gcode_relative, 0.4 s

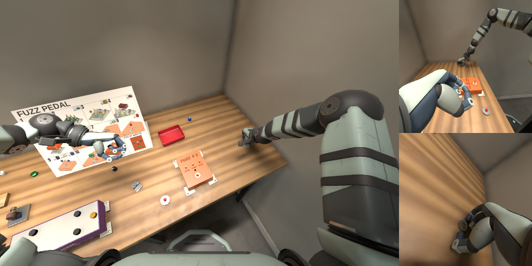R 583 -232 1, -1 -1 -100, 100 7 -1, 18, tips 13 18 90, 14 60 91, 5 36 63, -8 34 55. L 356 242 232, -56 -51 -66, -66 75 -1, 0, tips 14 -33 90, 16 -42 91, 5 -36 57, -8 -35 51. Base. Head 0 52. Camera 130 1 645, 62 0 -79, 0 -100 0

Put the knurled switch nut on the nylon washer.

T1 G91 G1 X0.2 Y0.7 Z0.5 A0.0 B0.0 C0.0 S10.2
T1 M100 (thumb) 1.0 5.1 0.0
T1 M100 (index) 0.1 -4.9 0.1
